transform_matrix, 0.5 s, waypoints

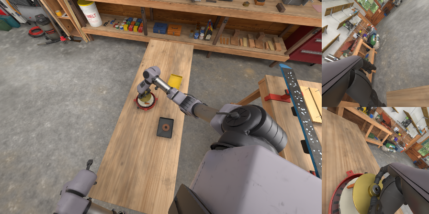R 543 -342 87, 0 0 -100, 45 89 0, 15, tips 15 26 108, 23 68 109, 5 45 63, -12 43 56, -28 40 51. L 451 295 159, -10 21 -97, -69 -72 -9, 96, tips 15 12 123, 26 -105 124, 5 -106 125, -16 -106 122, -40 -102 103. Base. Camera 193 -50 831, 23 -34 -91, -83 -55 0
right matrix: -0.892 0.453 -0.001 0.543 0.453 0.892 -0.001 -0.342 0.000 -0.001 -1.000 0.087; gripper: 0.015; thumb: 0.015 0.026 0.108; index: 0.023 0.068 0.109; middle: 0.005 0.045 0.063; ring: -0.012 0.043 0.056; little: -0.028 0.040 0.051
left matrix: 0.716 -0.691 -0.097 0.451 -0.664 -0.717 0.210 0.295 -0.215 -0.086 -0.973 0.159; gripper: 0.096; thumb: 0.015 0.012 0.123; index: 0.026 -0.105 0.124; middle: 0.005 -0.106 0.125; ring: -0.016 -0.106 0.122; little: -0.040 -0.102 0.103
base: 0.000 0.000 0.000

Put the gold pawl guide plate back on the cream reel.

right matrix: -0.892 0.453 0.000 0.543 0.453 0.892 -0.002 -0.342 -0.001 -0.001 -1.000 0.081; gripper: 0.001; thumb: 0.016 0.035 0.105; index: 0.022 0.058 0.105; ring: -0.012 0.042 0.056; little: -0.027 0.040 0.051
left matrix: 0.716 -0.691 -0.098 0.451 -0.663 -0.718 0.213 0.295 -0.218 -0.088 -0.972 0.159
